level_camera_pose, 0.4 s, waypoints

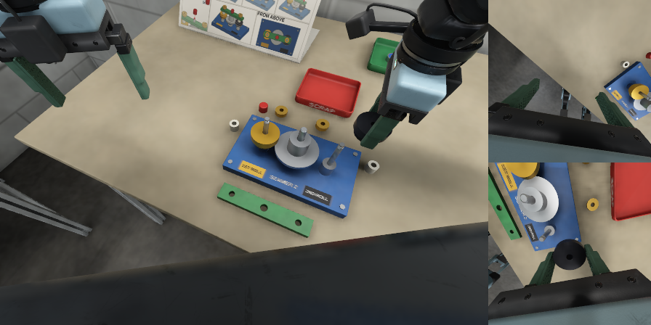R 210 280 231, 1 100 -1, 42 0 91, 56. L -205 220 243, 0 100 0, 99 0 13, 110. Camera 405, 0 86 50, 100 0 0
R553570308501600499542500591056 L449555311500600500599500513110

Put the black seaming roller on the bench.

R570585316501600500541500591044 L449555311500600500599500514110
